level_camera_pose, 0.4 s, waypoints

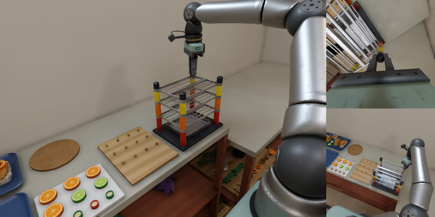R 112 256 799, 0 100 0, -18 0 98, 21. Base. Camera 471, -3 47 88, 100 5 0
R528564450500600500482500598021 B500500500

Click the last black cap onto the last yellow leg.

R528564450500600500482500598040
